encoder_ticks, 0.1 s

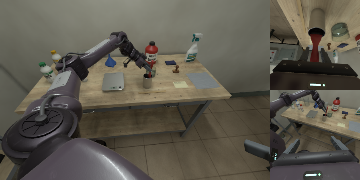R joints 81 72 -31 139 -66 34 -71, 347 -81 398, 25 76 -60, 95 -30 1, 110. L joints 75 60 -64 60 -64 19 48, 668 384 168, 51 -50 -70, 70 72 0, 39. Torso joints 782. Camera 118 53 596, 54 45 -71, 64 -77 0
2973,2867,1701,3629,1298,2431,1240,110,2897,2725,1321,2736,1315,2269,2591,39,782

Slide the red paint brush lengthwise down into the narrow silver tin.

2973,2867,1701,3629,1298,2431,1240,110,2898,2725,1321,2736,1314,2269,2591,46,782
